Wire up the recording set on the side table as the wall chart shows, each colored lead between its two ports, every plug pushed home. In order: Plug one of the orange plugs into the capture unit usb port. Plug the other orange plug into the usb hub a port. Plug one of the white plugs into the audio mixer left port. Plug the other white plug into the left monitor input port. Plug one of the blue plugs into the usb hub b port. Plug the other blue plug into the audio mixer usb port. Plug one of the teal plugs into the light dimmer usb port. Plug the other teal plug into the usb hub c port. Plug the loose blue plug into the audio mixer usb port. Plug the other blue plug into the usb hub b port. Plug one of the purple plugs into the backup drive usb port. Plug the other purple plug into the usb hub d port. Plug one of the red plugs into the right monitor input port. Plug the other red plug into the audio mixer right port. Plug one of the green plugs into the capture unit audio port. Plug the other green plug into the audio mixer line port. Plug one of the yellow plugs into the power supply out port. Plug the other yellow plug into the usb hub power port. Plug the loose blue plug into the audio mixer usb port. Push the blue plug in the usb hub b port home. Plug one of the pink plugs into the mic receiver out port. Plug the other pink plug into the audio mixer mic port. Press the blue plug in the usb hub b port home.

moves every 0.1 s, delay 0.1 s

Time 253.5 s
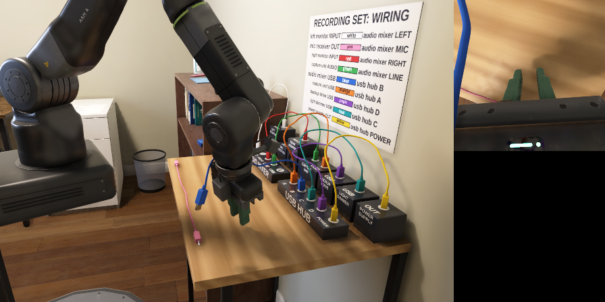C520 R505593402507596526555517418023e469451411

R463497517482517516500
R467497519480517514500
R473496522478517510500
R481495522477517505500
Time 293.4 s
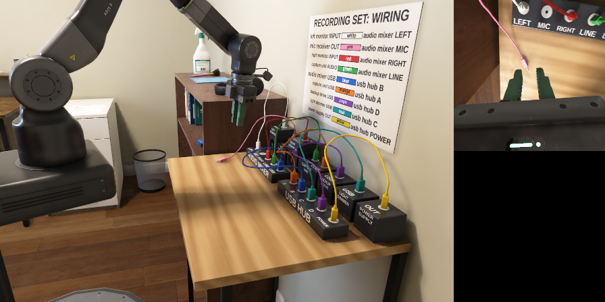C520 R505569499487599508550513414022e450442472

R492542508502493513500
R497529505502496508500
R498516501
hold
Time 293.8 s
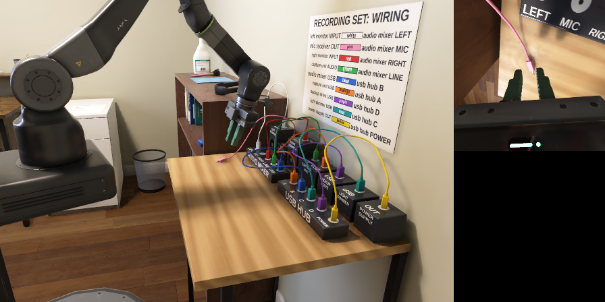C520 R502584502469595508555525420022e463456479

hold
hold
R496506499
R493513499
R489521498
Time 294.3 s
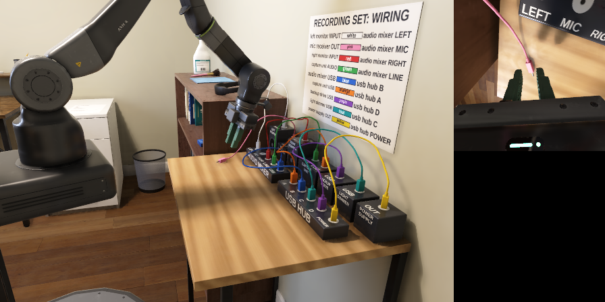C520 R502586502469595509555525420022e464457479

R487525497
R487523497
R491516498
R495508499
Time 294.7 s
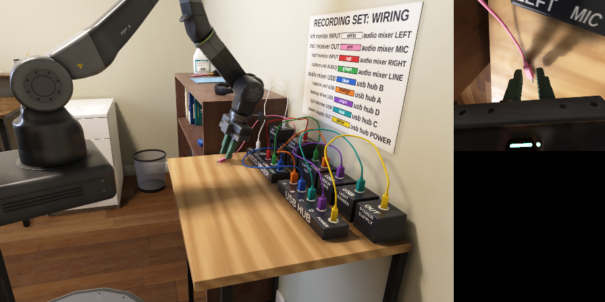C520 R497596501469595509555525420022e466462482

hold
R499501499500500500478
hold
hold
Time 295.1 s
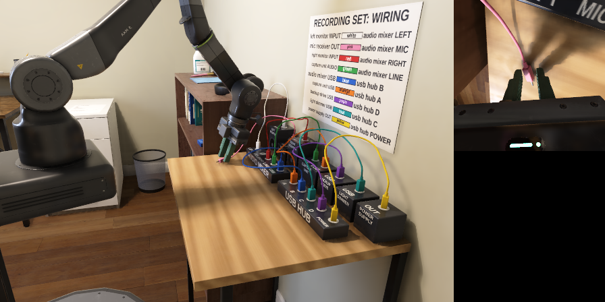C520 R496597501470595509555525420022e466462482

R499503498499500500500
hold
hold
R498504499
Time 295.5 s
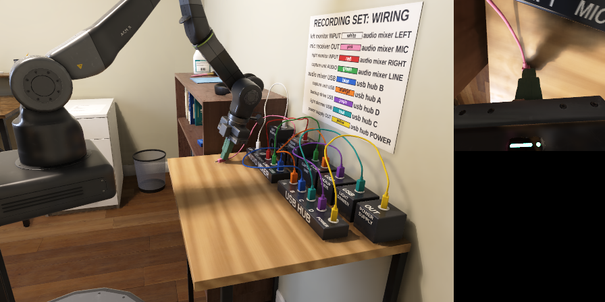C520 R496597501470595509555525420000e466462482

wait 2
R498499499
R498494499499500500528
R498490499500500496500
R499488499502499493500
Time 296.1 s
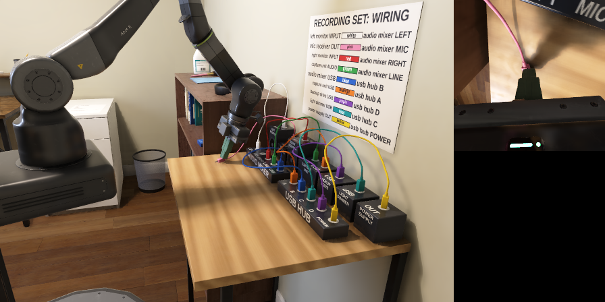C520 R496596501470595508555524420000e466462482

R499491500503497490500
R499494500503497489500
R498497500502498489500
R498498500502498491500
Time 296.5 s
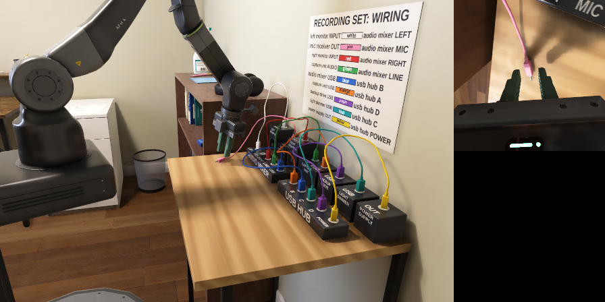C520 R495592501484598511561519423028e460455481

hold
hold
R500500500500500499500
hold
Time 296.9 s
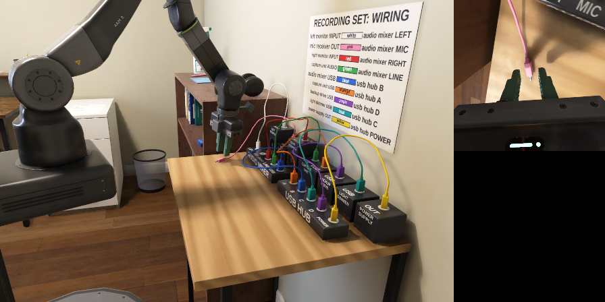C520 R495592501489599512563516424028e458453481

hold
R498506500500498500500
R497512501500497500500
R497515502500497500500
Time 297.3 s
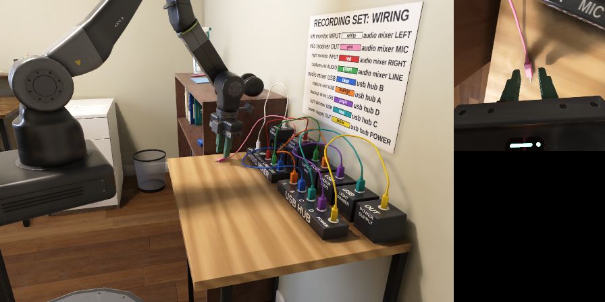C520 R495594501490599512565516425028e458453481

R497513502500497500500
R498508501
R499502500500499500500
hold
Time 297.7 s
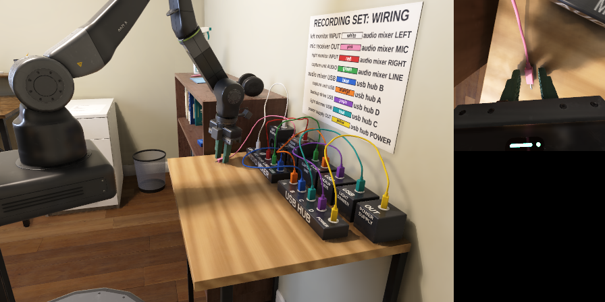C520 R494599502489599512567516427028e460457484

R499499499500500500472
hold
hold
hold
hold
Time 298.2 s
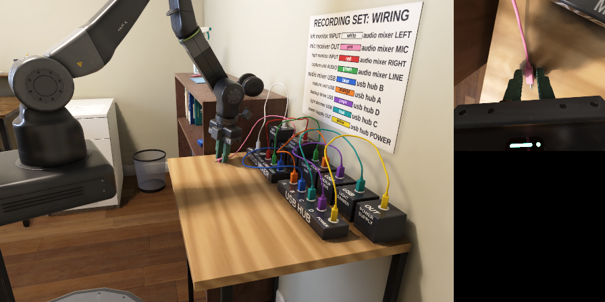C520 R494599502489599512567516428013e460457484

hold
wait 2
R499495497500502500500
R499491492499505499500
R499491485497512499500
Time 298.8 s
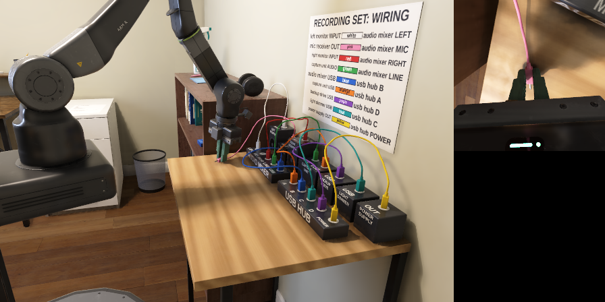C520 R494598502489599512566516427011e460457484

R498494478494520498500
R497497471493527497500
R496499468493530496500
R497501470494527496500
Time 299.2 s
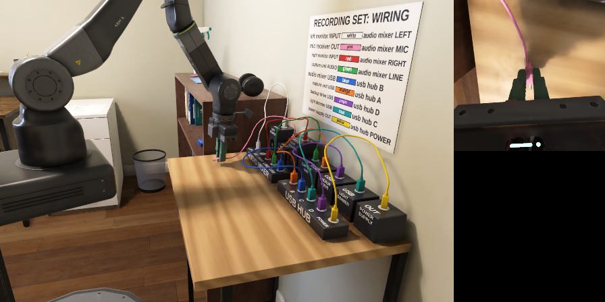C520 R494596493494600507544509411011e458453481

R498502477495521497500
R499506486497513498500
R499509493498506499514
R499506498499502499511
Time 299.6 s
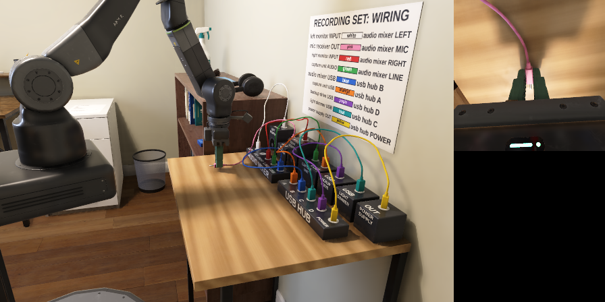C520 R493597483500600501514501401011e459452479

R499502499
hold
hold
hold
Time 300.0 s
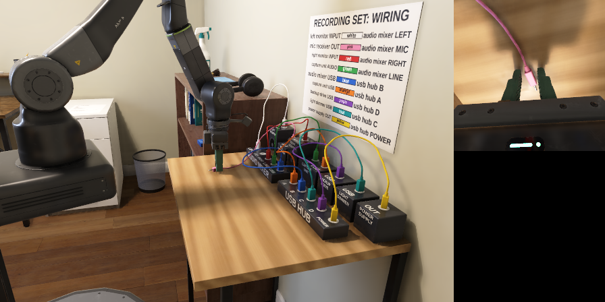C520 R493599483501600500513500401025e460454480

R499499500500500501500
R499496500500500503500
R499493500500500505500
R500489499499500511500
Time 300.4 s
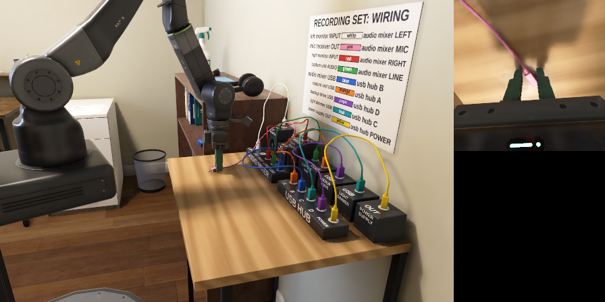C520 R493598483499600500513500401022e460453479

R500487499497500518500
R501488500496500526500
R501490500496500530500
R501491500497500528500
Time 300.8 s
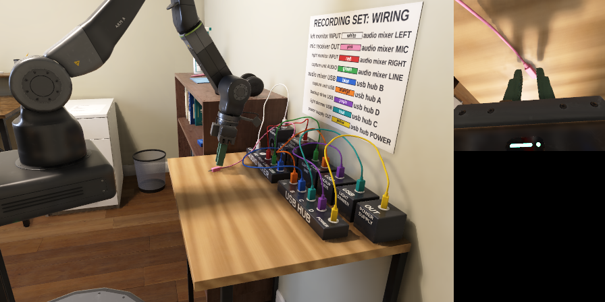C520 R493594483474597496513499401022e464456476

R500492500497500524500
R499494500498500517500
R499497499499500511500
R499498499
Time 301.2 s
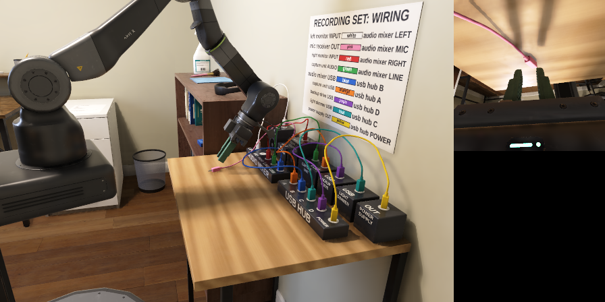C520 R493591483443582493513500401022e473467476

R499499500500500502500
hold
hold
R500500500500500500504
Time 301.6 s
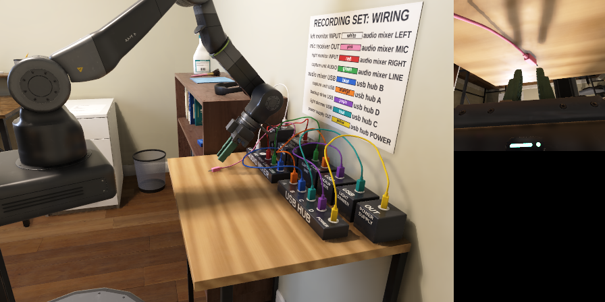C520 R493590483439579492513500401022e475469476

hold
hold
hold
hold
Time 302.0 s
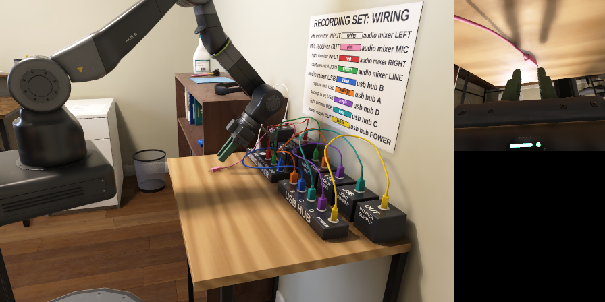C520 R493590483439579492513500401026e475469476

R498499499500497499500
R497499499501492499500
R496499499503484500500
R495501499503479501500
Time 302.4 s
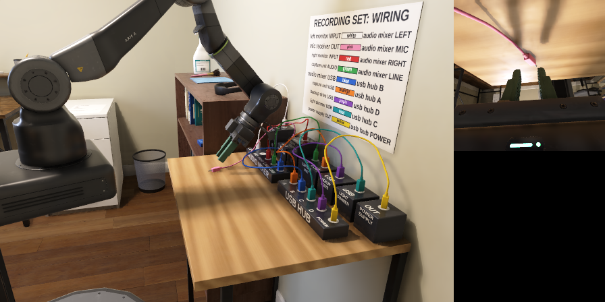C520 R493590483440579488521502402026e474469477

R494506498503481501500
R494512498502485501500
R495515497501492501500
R496516499500497501474
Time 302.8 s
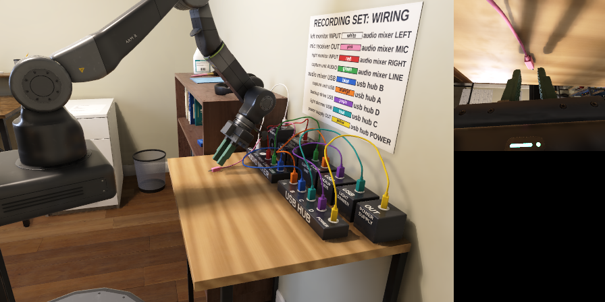C520 R491594482443579477545506411026e473470482

R498510499500500500500
hold
hold
hold
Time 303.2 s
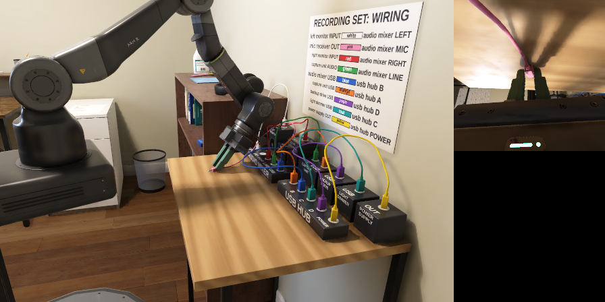C520 R490597482443579476545506411011e474474483

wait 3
R499498500503500497500
R498496501506499494500
R498493502510498488500
R498491504514498482500
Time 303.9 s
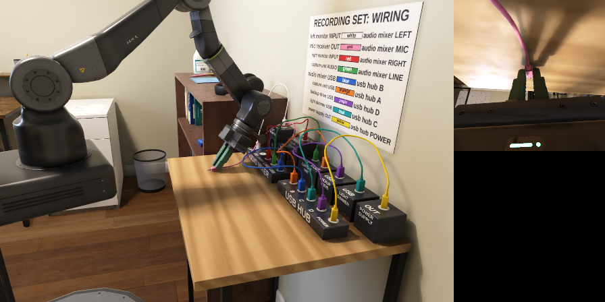C520 R490597482446582479546508412011e472470482

R497488504519497477500
R496487505521497474500
R498486506522496472500
R502486509521496472500
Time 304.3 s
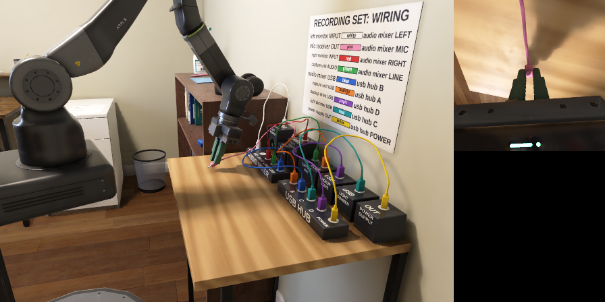C520 R489593484475597501553514416011e461453476

R514485513520497473500
R526485516518497474500
R533486517515497477500
R534488517512498481500
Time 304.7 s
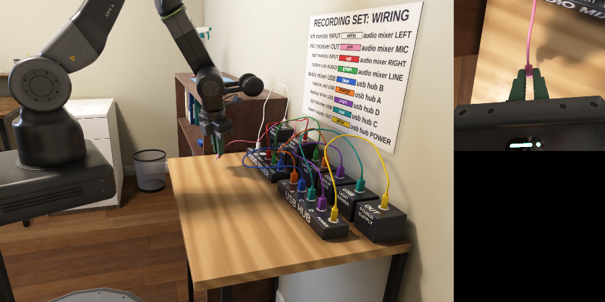C520 R495587489514595529563514424011e454443469

R534489518511498483500
R533490516510498484500
R533491515510498485500
R533492515510498485500
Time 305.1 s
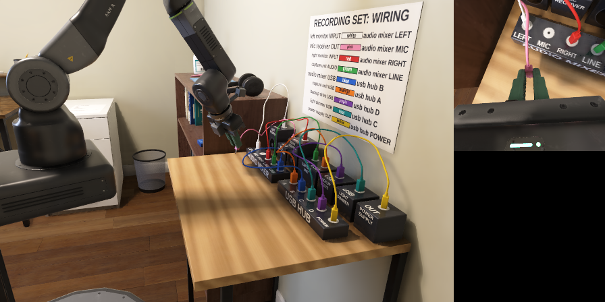C520 R509583496537583543568508427011e459444462

R535495512510498485500
R536500507510498485500
R529505503508498488500
R517508501505499492500
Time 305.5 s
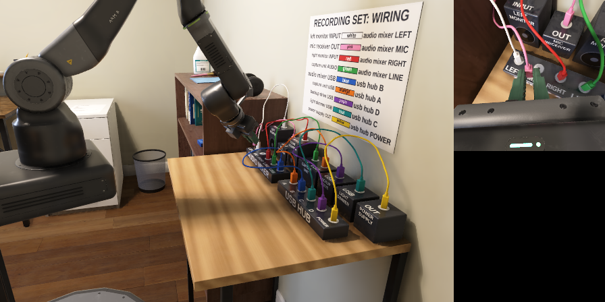C520 R523581501551567553570502429011e469451455

R506507501
R501503501
hold
hold
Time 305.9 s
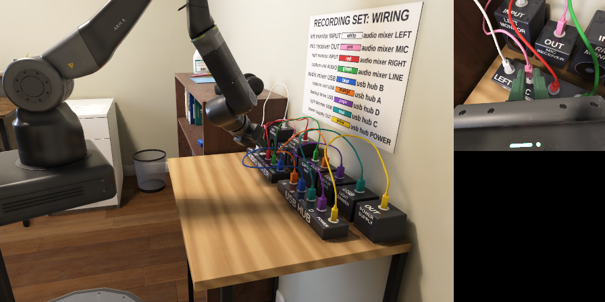C520 R528584501555561556571501430011e475457453

hold
R499500500
R499501500
R499503500
R499504500
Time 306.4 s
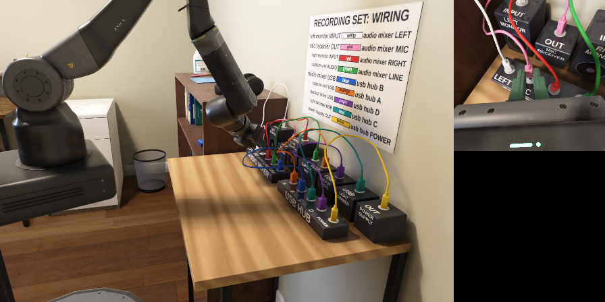C520 R528585501555561556571501430011e475457453

R499505500
R499505500
R499506500
R499507500
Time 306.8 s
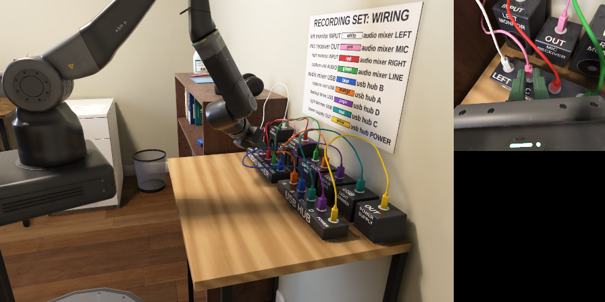C520 R528587501555561557571501430011e477459453

R499506500
R499507500
R499509500
R499510501
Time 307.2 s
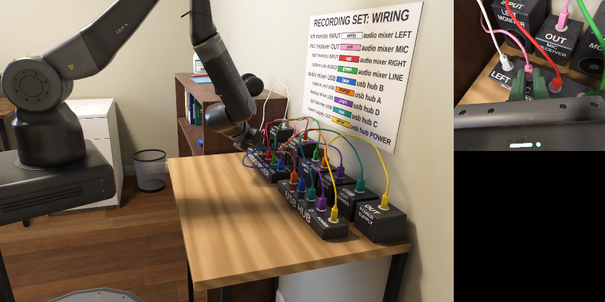C520 R528588501556560557571501430011e478461453

R499510500
R499500500499500501500
hold
hold
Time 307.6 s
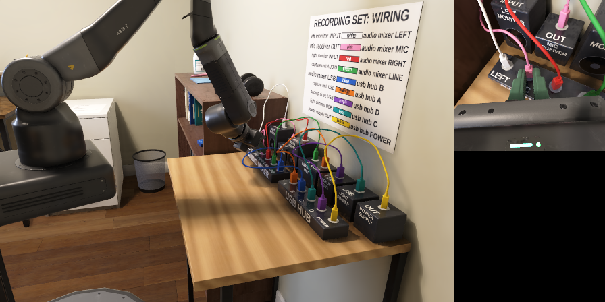C520 R528589501556561557571501430011e479462453

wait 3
R499500500499500500514
R499500500499500500511
hold
hold
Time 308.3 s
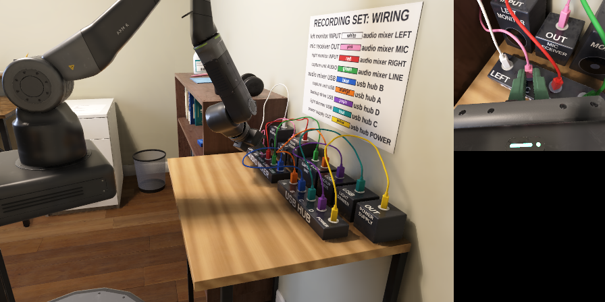C520 R528589501556561556571500430011e478461454

hold
hold
R497496498
R493492494
